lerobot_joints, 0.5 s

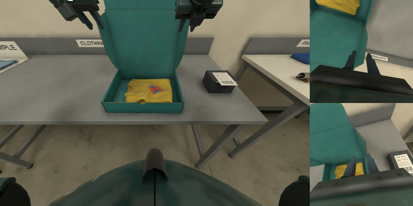R joints 125 32 -96 96 -103 78 66, 571 -113 284, 75 0 -66, 1 -100 1, 31. L joints 120 44 -87 94 -98 84 51, 566 207 292, 67 -3 -74, 1 100 -3, 31. Torso joints 272. Base. Head 0 45. Camera 110 0 363, 71 0 -71, 0 -100 0
{"right_j1.pos": 125.0, "right_j2.pos": 31.6, "right_j3.pos": -96.2, "right_j4.pos": 96.1, "right_j5.pos": -103.4, "right_j6.pos": 77.9, "right_j7.pos": 65.8, "right_grip.pos": 29, "left_j1.pos": 120.3, "left_j2.pos": 43.7, "left_j3.pos": -87.2, "left_j4.pos": 93.6, "left_j5.pos": -97.9, "left_j6.pos": 84.1, "left_j7.pos": 50.8, "left_grip.pos": 28, "t1.pos": 272.4, "forward.pos": 0.0, "left.pos": 0.0, "turn_left.pos": 0.0, "pan.pos": 0.0, "tilt.pos": 45.1}

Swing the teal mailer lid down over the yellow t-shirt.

{"right_j1.pos": 124.6, "right_j2.pos": 24.9, "right_j3.pos": -92.0, "right_j4.pos": 72.6, "right_j5.pos": -88.3, "right_j6.pos": 84.5, "right_j7.pos": 40.3, "right_grip.pos": 38, "left_j1.pos": 121.2, "left_j2.pos": 38.4, "left_j3.pos": -84.7, "left_j4.pos": 77.3, "left_j5.pos": -90.7, "left_j6.pos": 87.3, "left_j7.pos": 32.6, "left_grip.pos": 39, "t1.pos": 272.3, "forward.pos": 0.0, "left.pos": 0.0, "turn_left.pos": 0.0, "pan.pos": -0.1, "tilt.pos": 45.1}
